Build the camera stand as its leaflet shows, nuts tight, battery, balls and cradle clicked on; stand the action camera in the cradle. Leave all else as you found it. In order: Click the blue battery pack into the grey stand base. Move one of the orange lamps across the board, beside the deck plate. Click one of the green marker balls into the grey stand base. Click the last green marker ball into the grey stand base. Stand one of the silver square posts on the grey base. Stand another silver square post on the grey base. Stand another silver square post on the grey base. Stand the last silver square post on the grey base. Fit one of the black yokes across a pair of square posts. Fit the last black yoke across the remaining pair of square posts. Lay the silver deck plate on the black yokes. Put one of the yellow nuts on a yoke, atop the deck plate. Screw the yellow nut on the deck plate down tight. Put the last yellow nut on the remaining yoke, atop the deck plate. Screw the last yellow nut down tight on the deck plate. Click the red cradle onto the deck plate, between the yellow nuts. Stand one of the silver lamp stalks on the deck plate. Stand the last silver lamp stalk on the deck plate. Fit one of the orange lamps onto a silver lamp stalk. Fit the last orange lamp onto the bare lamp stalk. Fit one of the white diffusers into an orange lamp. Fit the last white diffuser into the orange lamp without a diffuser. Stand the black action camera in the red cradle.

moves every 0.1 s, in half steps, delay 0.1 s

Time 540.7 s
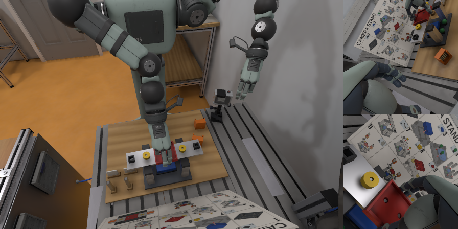C549 R494624316498600500523500403064t514501605i520578606m505578605r491536547e439534363 L561603365500600500532500595044t513489604i520432605m505432605r492466555e575512445

hold
Rt500528498i499487500m500486499
Rt502542493i499479500m500479497
R498500502t502544491i499478499m500478496
R498504502
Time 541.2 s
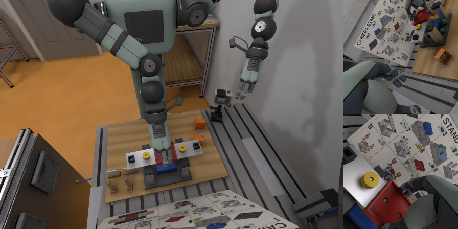C549 R494624316498600500523500403063t513502605i520578606m505578605r491536547e439534363 L561603365500600500532500595044t513489604i520432605m505432605r492466555e575512445

R498508502i498477499
R498512502
R498516502
R498518502
R498522502
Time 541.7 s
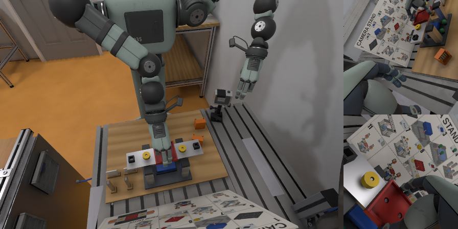C549 R494625316499600499522499403063t513501605i519577606m505577605r491536547e440534363 L561603365500600500532500595044t513489604i520432605m505432605r492466555e575512445

R497524503
R497526503
hold
R497526503
R497524503
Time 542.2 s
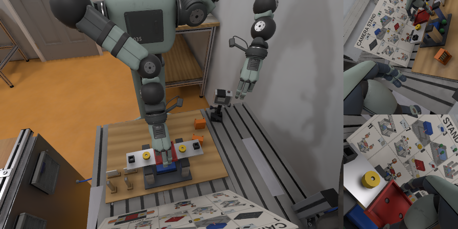C549 R494625316499600498522499402063t512500605i519576606m505576604r491536547e440535363 L561603365500600500532500595044t513489604i520432605m505432605r492466555e575512445

hold
R497520503
R497510503
R498502502t502530498i499486500m500486499
R500502502t500507500i500497500m500497500
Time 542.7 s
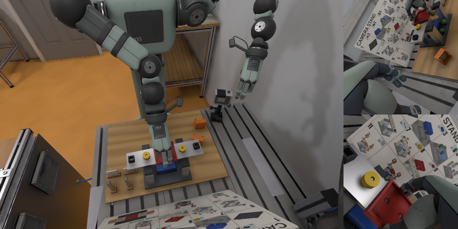C549 R494625316499600499522499403063t512500605i519576606m505576604r491536547e440534363 L561603365500600500532500595044t513489604i520432605m505432605r492466555e575512445

Rt500499500i500501500m500501500
hold
Rt500500501i500501500m500501500
Ri500501500m500501500
Rt500499500i500502500m500502500
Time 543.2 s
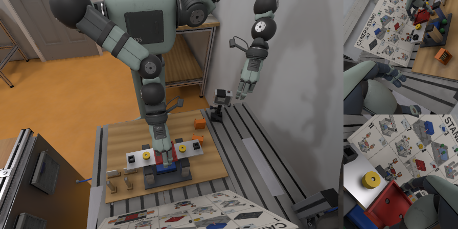C549 R494625316498600500523500403069t512497605i519578606m505578604r491536547e440534363 L561603365500600500532500595044t513489604i520432605m505432605r492466555e575512445

hold
R496494501t501498499i500503500m500503500
R496476501t501496500i500505500m500506501r500499503
R498462502t501499500i500502500m500503501r500499504
R498462502t500497500i500504500m500505501r500499504
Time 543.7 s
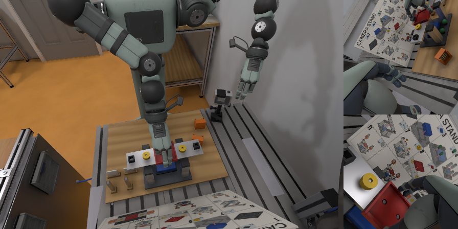C549 R494621316499600500523500403078t513493604i519584606m505584605r491535549e439532364 L561603365500600500532500595044t513489604i520432605m505432605r492466555e575512445

R498470502t500496499i500505499m500506500r500499505
Rm500505500
Rr500499503
hold
R498498502r500500501
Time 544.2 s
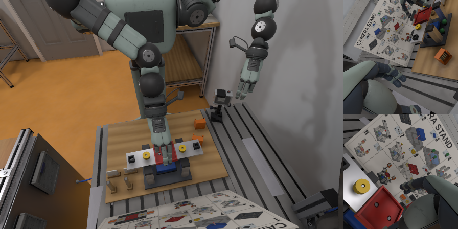C549 R494618316498600500523500403080t512490603i519588605m505589605r491534555e439529365 L561603365500600500532500595044t513489604i520432605m505432605r492466555e575512445

hold
Ri499501500m499491500
Ri496501499m499473494
Ri494501499m499452473
Rm500458460
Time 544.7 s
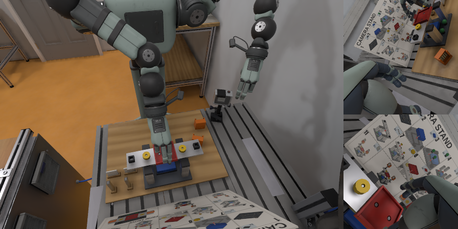C549 R494617316498600500523500403072t512489603i516589604m504560598r491534555e439529365 L561603365500600500532500595044t513489604i520432605m505432605r492466555e575512445

Rm501476465
Rm501494481
Ri499500500m501499493
hold
R492496500t500502501i499492502
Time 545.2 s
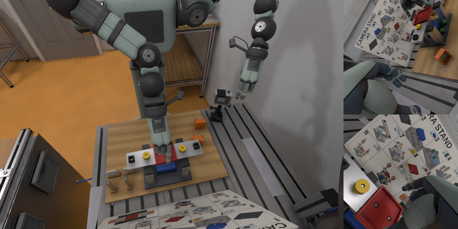C549 R494617316498600500523500403061t512489603i513589604m505537563r491534555e439529365 L561603365500600500532500595044t513489604i520432605m505432605r492466555e575512445

R475490491t500506502i500488502
R451486479t500509501i500486501
R421488467t500511501i500488500
R399494456t500511500i500489500
R392498452500502498500t500510500i500490500
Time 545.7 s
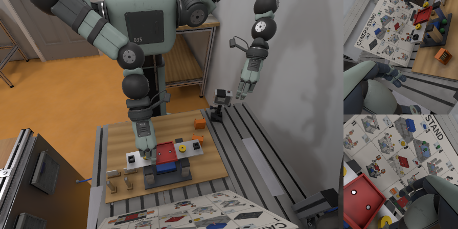C549 R476615307499600500522500403037t513503605i513569605m505537562r491534555e425527364 L561603365500600500532500595044t513489604i520432605m505432605r492466555e575512445

R393502454t500510500i500489500e416512490
R395512455t500510500i500490500
R403528458500500498500t500509500i500495500
R425552467t500508500i500496500
R451564479t500502500
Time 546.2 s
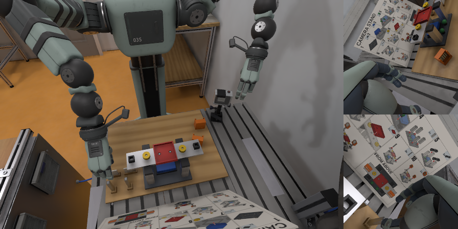C549 R453622297500600500522500402020t513515605i513559606m506537562r491534555e406532361 L561603365500600500532500595044t513489604i520432605m505432605r492466555e575512445

R475556491t501510498i502486497m500500499r500500499
R494536499t500502500i500499500m499500500r501500500
R499516504t500502500i500501500
Rt499500500i499506501m500500501r500500501
hold
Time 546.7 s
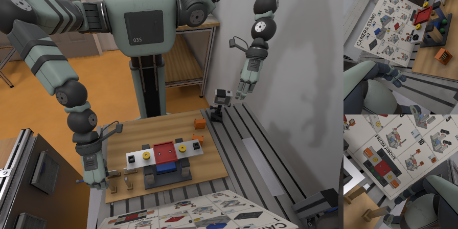C549 R450631295500600500522500402014t513520604i513556605m505537562r492534555e406538359 L561603365500600500532500595044t513489604i520432605m505432605r492466555e575512445

hold
R500508502
R500516502500502500500
R500524502
R500526500t500501500i500499500
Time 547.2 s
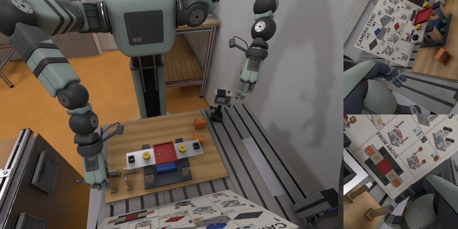C549 R450634295500600500521500402013t512521604i513557605m505537563r491534556e407540358 L561603365500600500532500595044t513489604i520432605m505432605r492466555e575512445

R500522502t500504500i500496500
R498514502498500500500
Rt500504500i500496500
Rt500504500i500495500
Ri500495500
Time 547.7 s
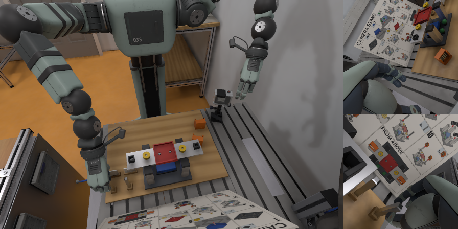C549 R450638295500600499521499402005t513526604i513551605m505537563r491534556e407542357 L561603365500600500532500595044t513489604i520432605m505432605r492466555e575512445

Rt500503500i500495500
Rt500504500i501495500
Ri501495500
Rt500502499i501496498
Rt501510497i502489496m500500498r500500498
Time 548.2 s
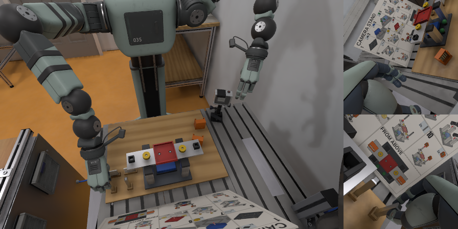C549 R450637295500600499521499402002t513528605i514547606m505537563r491534556e407542357 L561603365500600500532500595044t513489604i520432605m505432605r492466555e575512445

Rt502517493i503483492m500500497
Rt502520492i503482491r500500497
Rm500500497
Rm500500497r500500498
R500496502i503482492r500500498
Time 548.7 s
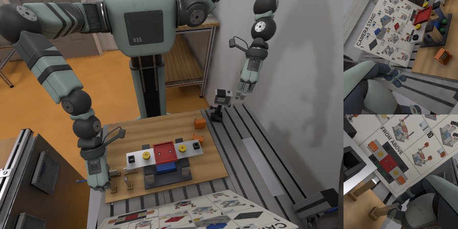C549 R450638295500600499521499402000t512529604i514546605m505537558r491534552e407542357 L561603365500600500532500595044t513489604i520432605m505432605r492466555e575512445

R500482502m500500497r500500498
R499462504
R497434503t503518493m500500498r500500498
R499408504500498500500m500500498r500501498
R509394508500494500500
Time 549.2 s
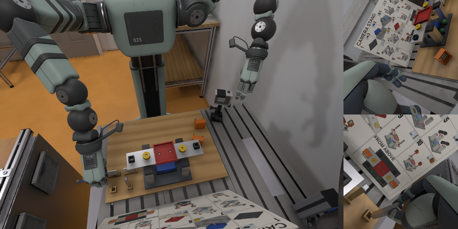C549 R450621296500600499522499402000t512530604i514546605m505537555r491535549e405533361 L561603365500600500532500595044t513489604i520432605m505432605r492466555e575512445

R524392513500486500500e492448529
R553412522500466500500m500501498r500501498
R581438534500448500500
R598464540500436502500
R604482541500428502500
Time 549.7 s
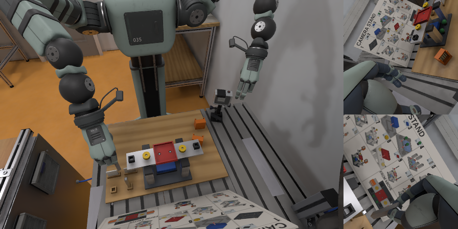C549 R467604302499600499555499417000t512530604i514546605m506538553r491536547e407523366 L561603365500600500532500595044t513489604i520432605m505432605r492466555e575512445

R599494542500426500500
R596496539500426498500
R596496539500426498500
R598496540500426500500
R601496542500428500500
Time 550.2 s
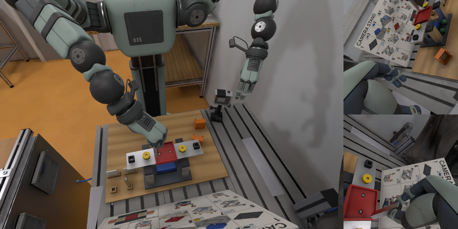C549 R494603313499600498596500473000t512530604i514546605m506538553r491536547e421527363 L561603365500600500532500595044t513489604i520432605m505432605r492466555e575512445

R603498543500432500500
R596500539500442498500
R583504534500456498500
R554510526500474500500
R529512517500488500500
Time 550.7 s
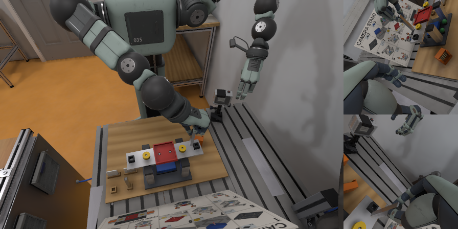C549 R519604322500600498598501521000t512530604i514546605m506538553r491536547e442538363 L562603365500600500532500595044t513489604i520432605m505432605r492466555e575512445

R510508508
R500502502
hold
hold
R498498502500502498500
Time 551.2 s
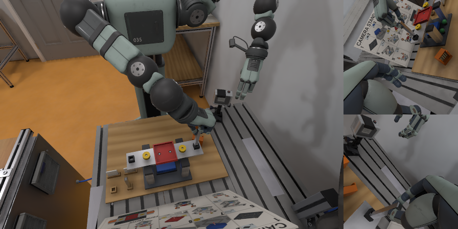C549 R520605323500600498597500523000t512530604i514546605m506538553r491536547e444539363 L561603365500600500532500595044t513489604i520432605m505432605r492466555e575512445

R498502502503506495500
R498506502506512493500
R496508501
R496508501500504498500
R498508502
